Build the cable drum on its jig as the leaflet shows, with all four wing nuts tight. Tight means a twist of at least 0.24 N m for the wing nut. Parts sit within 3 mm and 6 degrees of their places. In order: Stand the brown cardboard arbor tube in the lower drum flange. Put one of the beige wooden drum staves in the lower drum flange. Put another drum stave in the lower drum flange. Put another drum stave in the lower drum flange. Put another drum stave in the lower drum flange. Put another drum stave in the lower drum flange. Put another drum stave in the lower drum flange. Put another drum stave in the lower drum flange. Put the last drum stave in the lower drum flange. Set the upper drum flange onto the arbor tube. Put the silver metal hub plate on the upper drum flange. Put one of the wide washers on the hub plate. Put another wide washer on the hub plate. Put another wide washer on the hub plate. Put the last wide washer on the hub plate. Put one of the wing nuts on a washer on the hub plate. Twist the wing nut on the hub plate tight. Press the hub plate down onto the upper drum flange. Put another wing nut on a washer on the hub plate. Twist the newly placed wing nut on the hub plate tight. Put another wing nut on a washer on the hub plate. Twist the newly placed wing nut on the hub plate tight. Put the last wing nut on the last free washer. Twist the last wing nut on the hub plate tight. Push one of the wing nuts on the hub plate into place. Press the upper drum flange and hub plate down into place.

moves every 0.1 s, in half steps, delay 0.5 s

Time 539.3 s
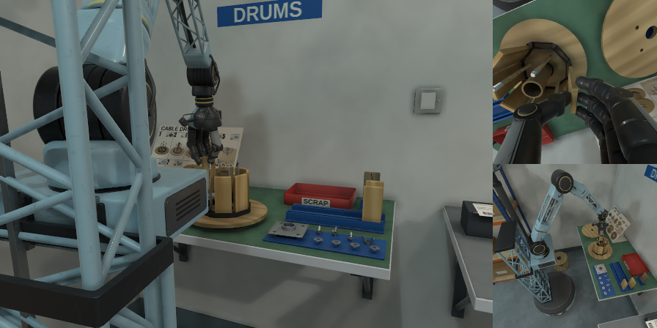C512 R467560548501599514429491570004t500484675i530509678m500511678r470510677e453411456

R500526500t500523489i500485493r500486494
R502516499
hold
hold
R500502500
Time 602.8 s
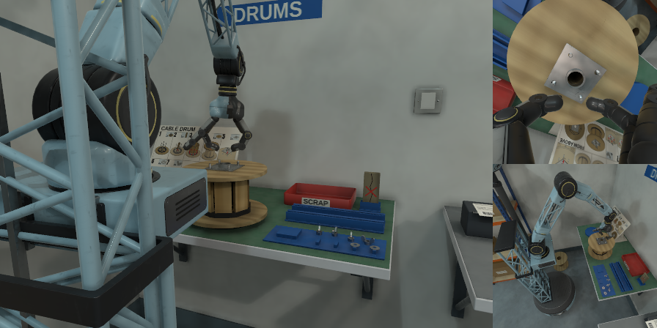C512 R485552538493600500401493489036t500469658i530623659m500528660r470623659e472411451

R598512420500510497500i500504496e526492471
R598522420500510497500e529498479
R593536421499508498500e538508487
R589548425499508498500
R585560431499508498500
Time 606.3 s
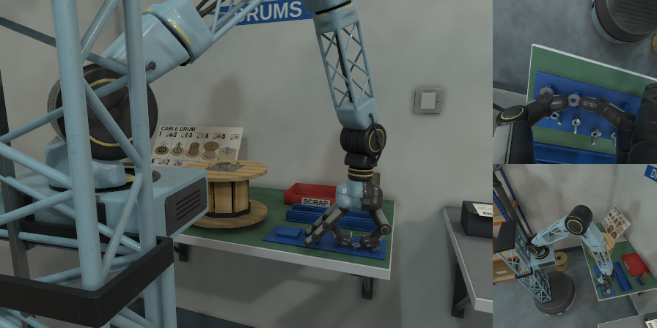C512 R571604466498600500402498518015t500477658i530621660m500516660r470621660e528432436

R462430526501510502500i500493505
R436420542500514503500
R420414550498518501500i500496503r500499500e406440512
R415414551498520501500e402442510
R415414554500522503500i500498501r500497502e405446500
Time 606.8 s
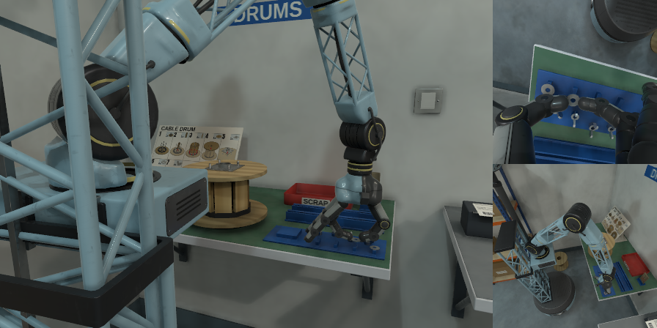C512 R571600467498600500402498518014t500478658i530617664m500515660r470615666e526430435

R415416554500522503500t500504498i500499500m500495498r500494504e410450494
R412418556500520503500e414456490
R409422556500520503500
R406434559500522503500
R400446564500522503500
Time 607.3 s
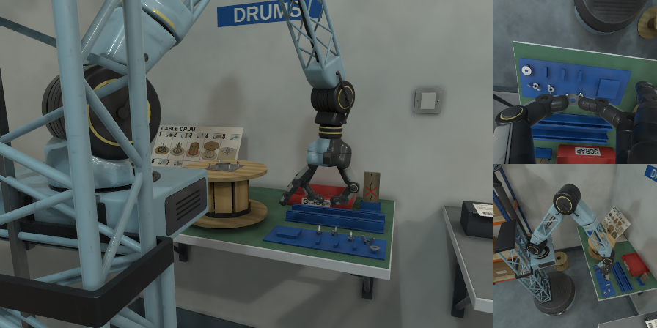C512 R554579477498600501405498532014t500478658i530609669m500515660r470614666e505414435

R395462568500522503500
R392474570501520502500
R390488571503520503500
R389496570503520503500
R388500568501520502500
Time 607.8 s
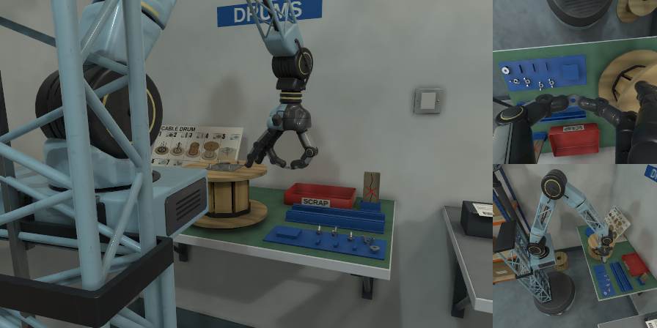C512 R527556494497600502415496553014t500478658i530608669m500515660r470608669e482403432

R388500568501520502500
R392500567501520502500e451510532
R403504561501518502500e454512532
R429512545501512502500e469514528
R457518527501508502500
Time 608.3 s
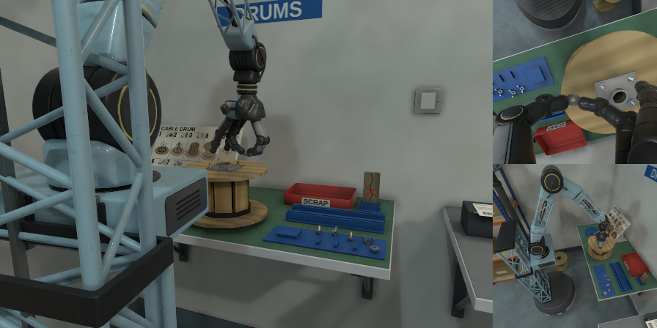C512 R497551513496600504427495568014t500478658i530608669m500515660r470608669e467401435

R483514511
hold
hold
R502500499
R500500500501500502500
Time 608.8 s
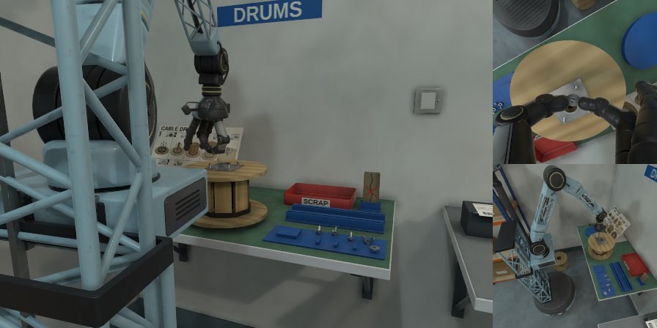C512 R472553529497600505439494579014t500478658i530608669m500515660r470608669e455404444

hold
R502508499
R500526500
R500536500
R500532500
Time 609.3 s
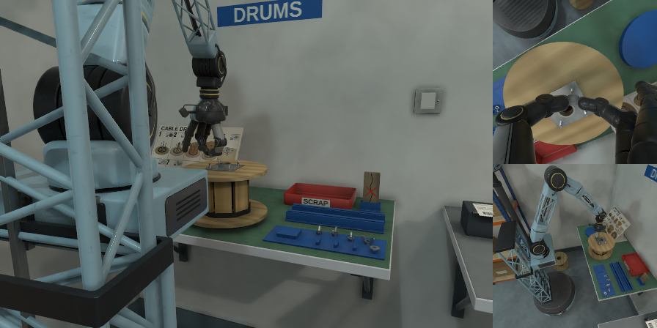C512 R471554529496600505440493580014t500478658i530608669m500515660r470608669e454405445

R502524499
R500520497
R500516500
hold
hold
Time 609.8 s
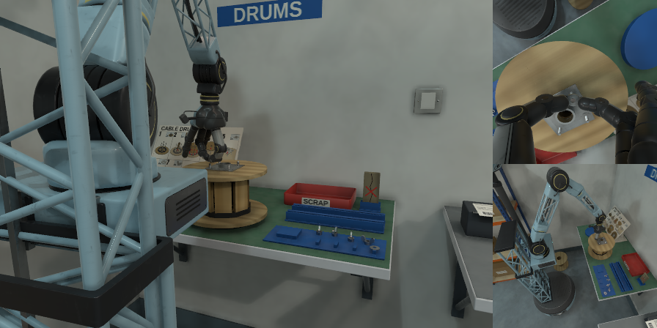C512 R471559530496600506440493580014t500478658i530608669m500515660r470608669e455406448

hold
Rt500502500m500497499
Rt500499500m500499500
Rm500501500
hold
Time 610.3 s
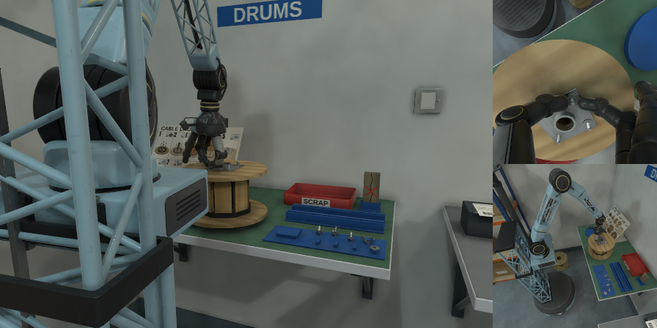C512 R471564530496600506440493580013t500478658i530608669m500515660r470608669e456408451

Rt500498500m500502500
Rm500502500
Rt500495500i500505497m500507500r500505497
Rt500493500i500510493m500510500r500510493
Rt500492500i500512491m500510500r500512491
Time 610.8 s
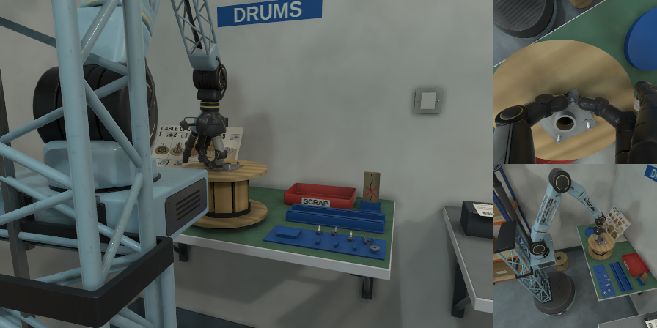C512 R471563530496600506440493580014t500477658i530608669m500515660r470608669e456408451

Rt500496500i500510492r500510492
Ri500507494r500507494
Ri500505497
hold
Rr500501499
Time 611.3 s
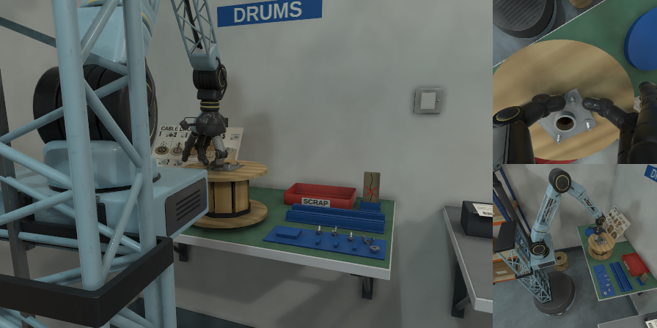C512 R471563530496600506440493580028t500472658i530615665m500524660r470615665e456408451

R505490496r500501499
R512470493500498500500
R536464478500492500500
R570476459499488498500
R595490443499484498500
R604496438500482500500
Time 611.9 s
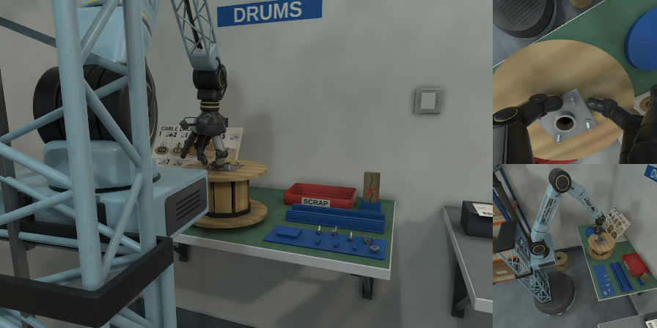C512 R471563530496600506440493580036t500469658i530624657m500528660r470624658e456408451

R606498434498480501500
R609500434497480500500e544494477
R607502436499482498500
R605502435499482498500
R607506436497482497500
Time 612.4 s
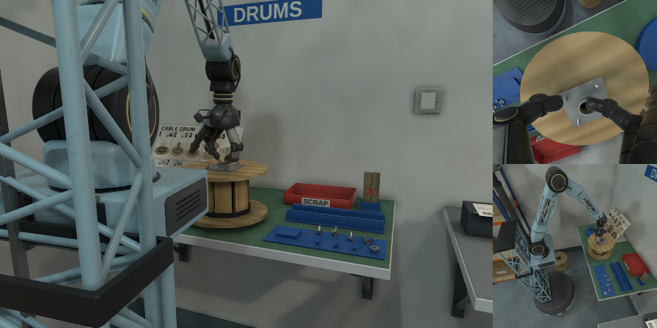C512 R485557521496600505433494574036t500469658i530624657m500528660r470624657e462404443

R608514436497482497500
R604524438499480498500
R603536437500480497500
R600546439500482497500
R594556441499482498500
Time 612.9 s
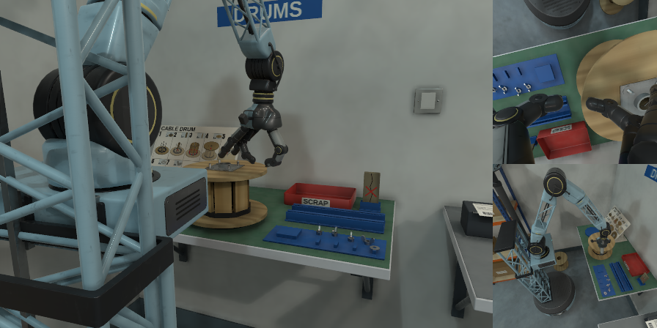C512 R514557503495600504421494560036t500469658i530624657m500528660r470624657e476403435

R594562444499482498500
R592566445500482497500e573542505
R589566445500482497500e574546502
R589564445499480496500e579548492
R588564446499482496500e578550485
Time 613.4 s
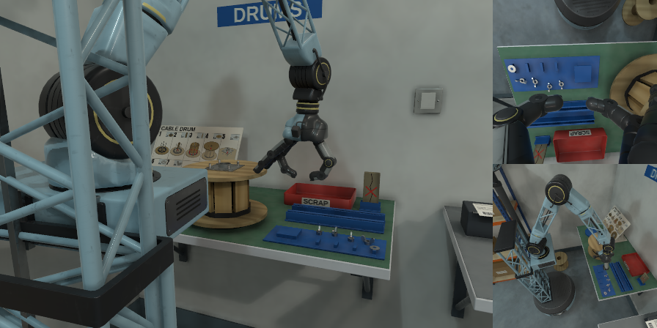C512 R542565486496600503411495545036t500469658i530624657m500528660r470624657e493407432

R584564447500484497500e574552483
R565556460500486497500
R539546476500492497500
R517530489500496497500
hold
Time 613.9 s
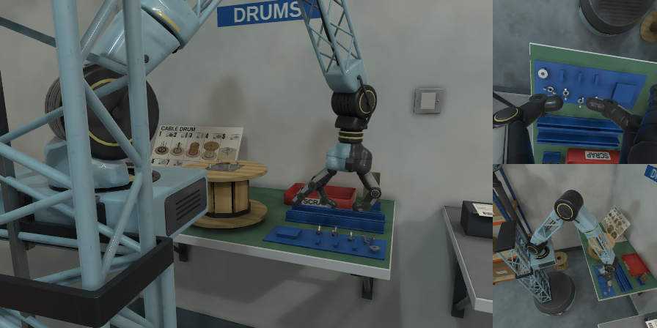C512 R567583471497600501404497527036t500469658i530624657m500528660r470624657e516419432

R500502500
hold
hold
hold
hold
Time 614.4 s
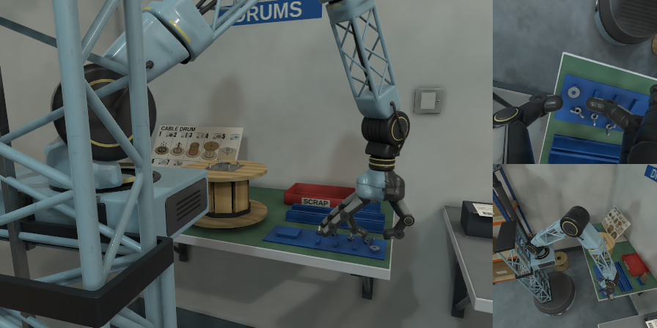C512 R582597462498600500401498517036t500469658i530624657m500528660r470624657e530431429

R498498501
hold
hold
hold
R500516500t500502500m500498500
R500530500t500505500m500495500
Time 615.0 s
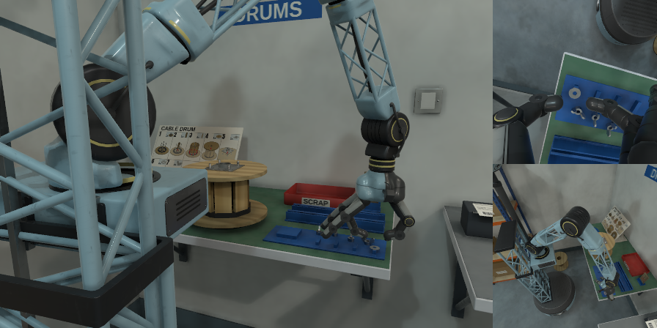C512 R582597462498600500401498517036t500469658i530624657m500528660r470624657e530431429

R500534500t500505500m500495500
R500526500t500504500m500495500
R499516498t500503500m500495500
R500506500t500503500m500495500
Rt500503500m500495500
Rt500504500m500495500
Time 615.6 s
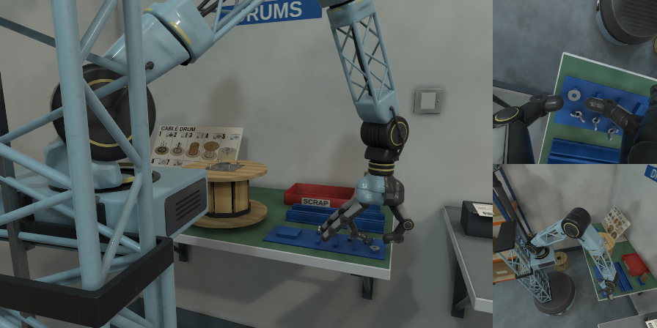C512 R582599462498600500401498517034t500470658i530624657m500527660r470624657e532433430

R500500500t500504500m500495500
Rt500500499m500499499
Rt500501498i500498502m500496497r500498502
Rt500502498i500494505m500495497r500494505
R500494500t500503498i500493506m500495498r500493506
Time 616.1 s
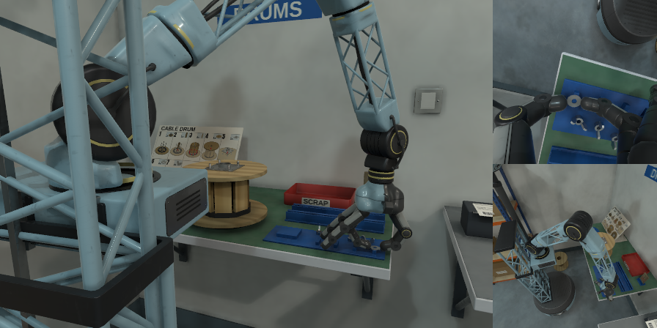C512 R582604462498600500401498517019t500476658i530624657m500519660r470624657e534435431

R498484501t500503499i500492506m500496499r500492506
R495468504501502502500i500492506r500492506
R488450510501504502500t500503499i500493505m500496499r500492506
R466430528500510500500i500494504r500494505
R442416550500516500500r500496503e423440519
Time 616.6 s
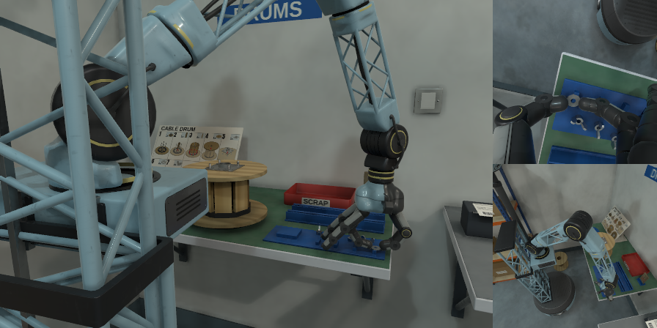C512 R582604462498600501401498517014t500477657i530621660m500515659r470621660e534435431

R428412561500520503500e414440524
R427414565500520503500t500504499i500498501r500501499e414446518
R425416563500520503500r500500499
R422416566500520503500
R422418569500522503500m500495498r500499501
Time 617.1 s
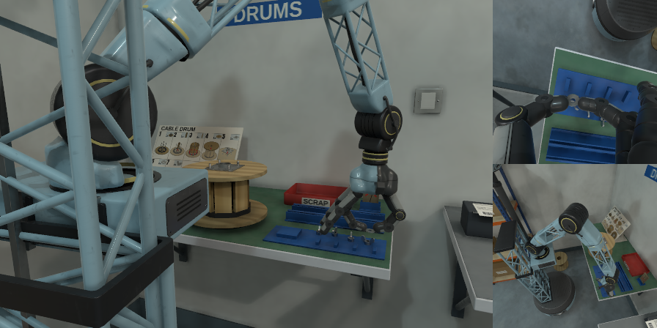C512 R577591466498600502403498522014t500478658i530610668m500515660r470610668e527428429

R422424569500522503500
R417432573500520503500
R410444576500520503500
R405462580500522503500
R403476584501522502500
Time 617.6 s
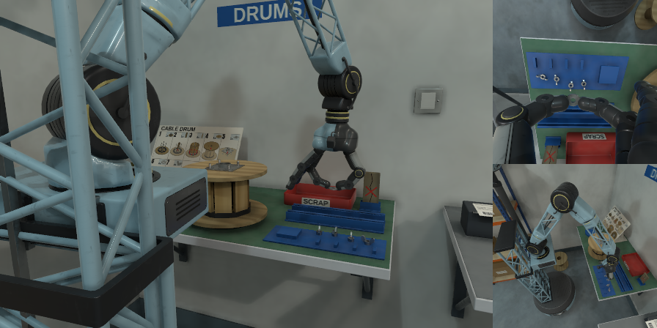C512 R556567484497600503409497541013t500479658i530608669m500515660r470609669e503412433

R402488585501522502500
R402494585501520502500
R400500587501520502500e453510541
R402502585503520503500e452512542
R402502582503520503500
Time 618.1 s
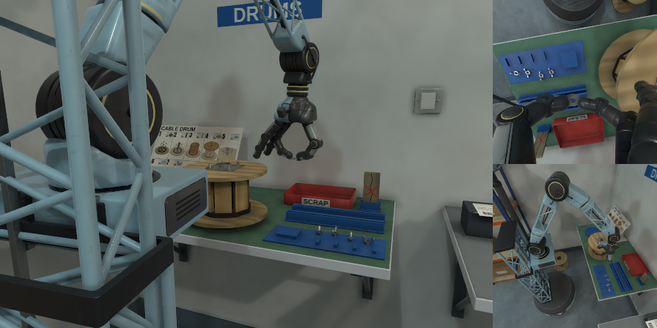C512 R532552504497600503419495559013t500479658i530607669m500515660r470608670e484405435

R413502574501518502500
R436512555501512502500
R461520532503506500500
R485514513
hold
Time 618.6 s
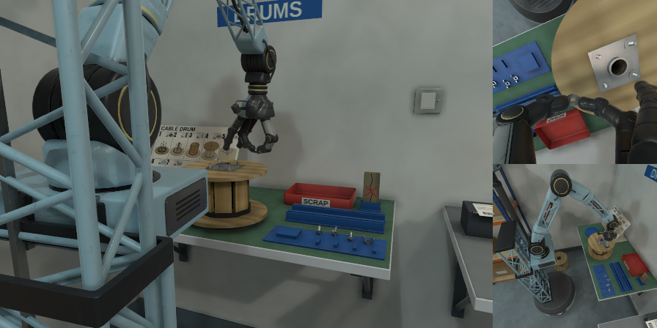C512 R508552526496600505432494573013t500479658i530607669m500515660r470608670e471407445

R500500500500500500500
R502500499
hold
R500498500501500502500
hold
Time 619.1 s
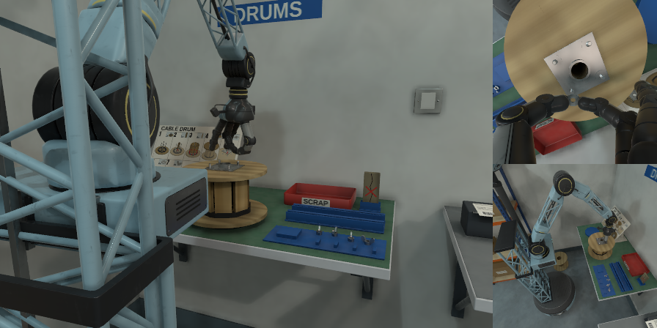C512 R493554538496600506439493579013t500479658i530607669m500515660r470608670e465410452

R502510499
R502526499
R503532500
R501530502
R500524500
R502520499
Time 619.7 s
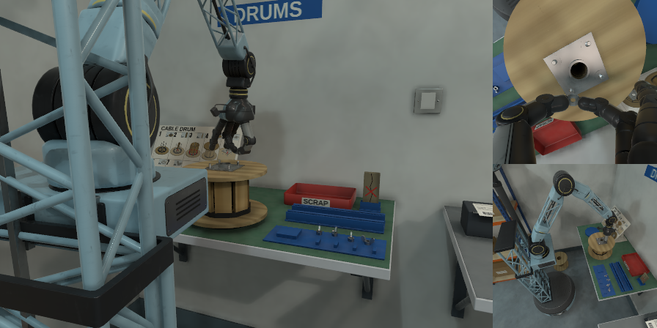C512 R493554538496600506440492579013t500479658i530607669m500515660r470608670e465410452

R502512499
R500506500
hold
hold
hold
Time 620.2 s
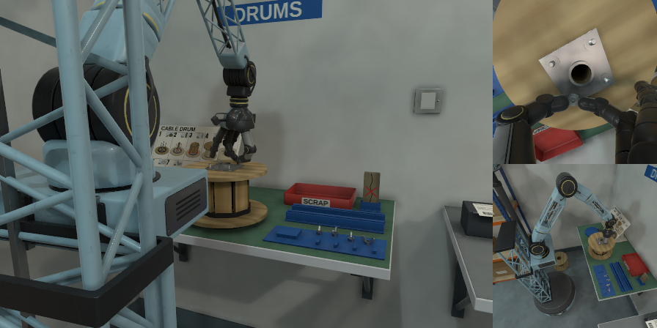C512 R493562539496600506440493579013t500479658i530607669m500515660r470608670e466413456

Rt500502499m500497499
Rt500501500m500499500
Rt500499500m500501500
hold
Rt500498500m500502500
Rt500498500m500502500
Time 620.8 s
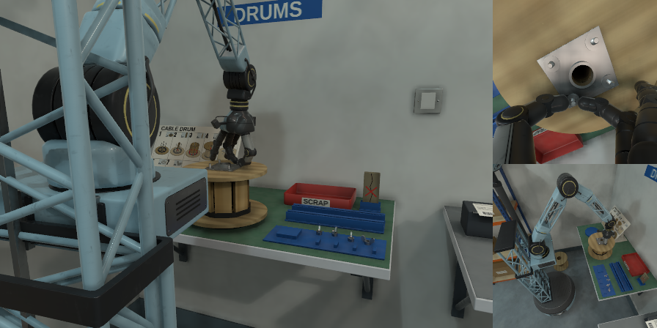C512 R493563539496600506440492579013t500479658i530607669m500515660r470608670e467414457

Rt500494500i500501499m500506500r500501499
Rt500492500i500509494m500510500r500508494
Ri500512492m500510500r500512491
Rt500497500i500511492m500506500r500512491
Ri500508493r500509493
Ri500506495
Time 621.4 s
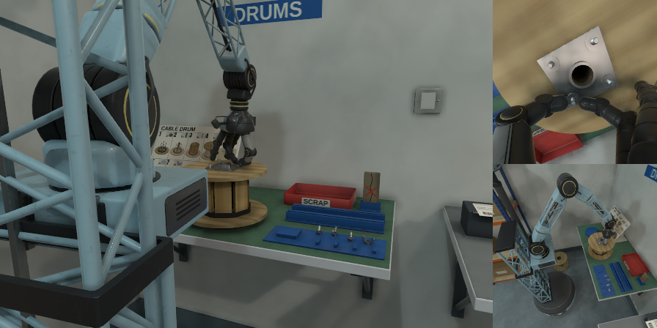C512 R493563539496600506440492579016t500477658i530607669m500517660r470608670e467414457

Rr500502498
Rr500501499
R500488500
R500468500
R500454500
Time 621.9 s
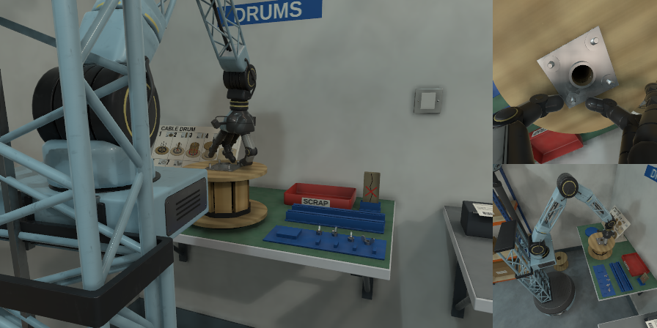C512 R493563539496600506440492579033t500470658i530619661m500527660r470621661e467414457

R500454497
R502468499
R500486500
hold
hold
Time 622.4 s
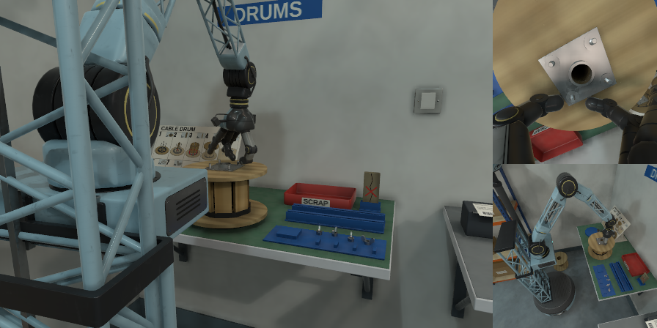C512 R493562539496600506440492579034t500470658i530624657m500527660r470624657e466412455

hold
hold
hold
R503500500
hold
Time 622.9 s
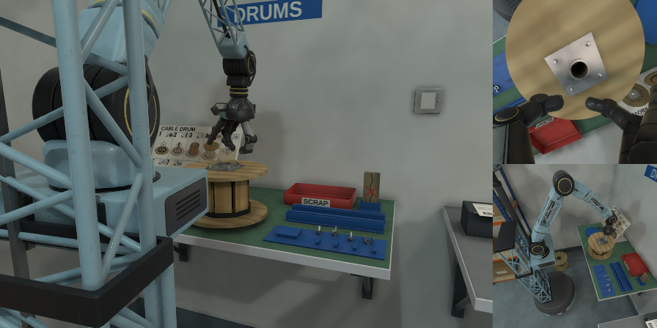C512 R493553538496600506440492579034t500470658i530624657m500527660r470625657e465410452

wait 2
Rm500501500
Rt500493507m500508506
Rt500476517m500527517
Rt500456519m500548518
Rt500448510m500552509
Rt500465503
Rt500482499m500516498
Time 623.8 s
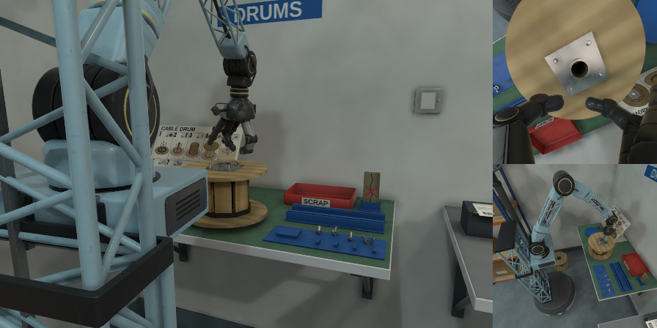C512 R493553539496600506440492579034t500470658i530624657m500527660r470625657e465410452

Rt500490498
Rt500494498
R502500499t500498499m500498500
R511496491500498500500t500504499m500494500
R522494482500494500500t500507500m500492500
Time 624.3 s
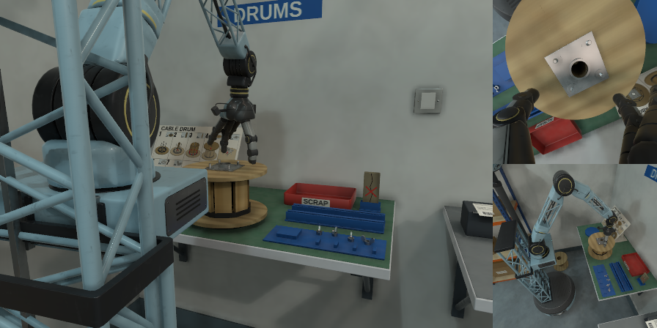C512 R493554539496600506440492579145t500417678i530624657m500586679r470625657e465410452

R534494475500492500500t500509499m500491499
R543496470500490500500t500510499m500490499
R552496463500488500500t500509500m500490500
R560498456500486500500t500507500m500490500
R563500454500484500500t500506500m500490500
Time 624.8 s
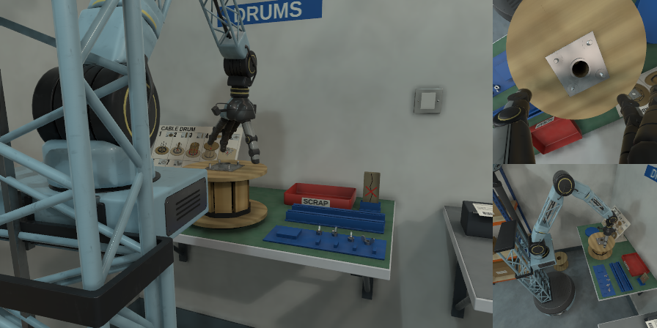C512 R494553538496600506439493579152t500410677i530624657m500587678r470625657e466410451

R566500451500484500500t500506499m500489500
R569500452500484500500t500507499m500489500e527496483
R568500450497484500500t500508499m500489500e527498486
R566504451497484500500t500508500m500489500e533500483
R566508451500484500500t500508500m500489500e535504482
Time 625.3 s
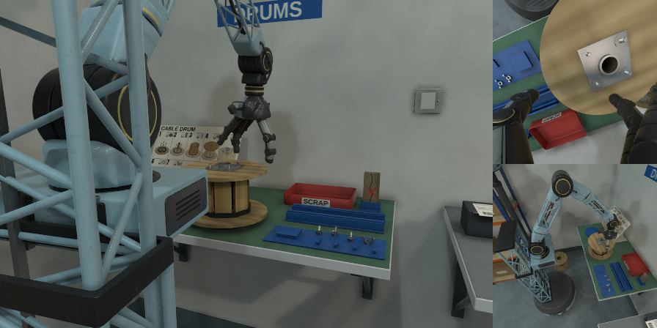C512 R507552529495600506431492572124t500424676i530624657m500572678r470625657e472407446

R565516453500482500500t500509500m500488500
R561524455500482500500t500509500m500488500
R558536460500482500500t500510500m500488500
R554548461499482498500t500509500m500489500
R546556465499482498500t500509500m500489500
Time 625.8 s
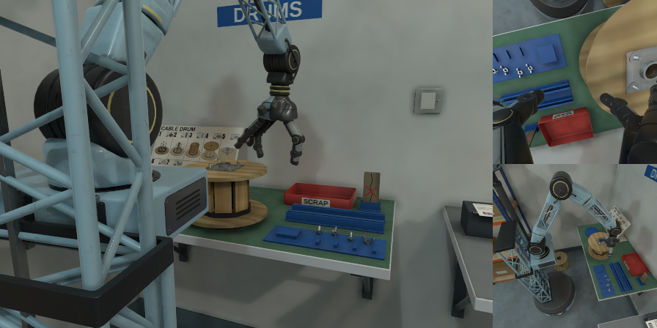C512 R525553516495600505420493560097t500434676i530624657m500555678r470625657e481407441

R540564470500482500500t500510500m500489500
R534570475500482500500t500511500m500488500
R529572479500484500500t500512500m500489500
R523572484502486499500t500512500m500495500
R520568484502486499500t500512500m500496500
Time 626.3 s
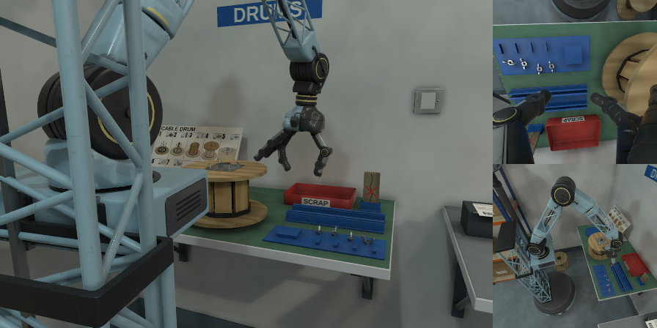C512 R541561504494600504411493545067t500446676i530624657m500537678r470625657e493410439

R517560486502488499500t500512500
R514550489500492497500t500512500
R509538492499494498500t500502499m500496499e517524517
R505530496500496500500t500509497i500496504m500484494r500496503e511518514
R503516500t500502500i500501500m500500501r500500499
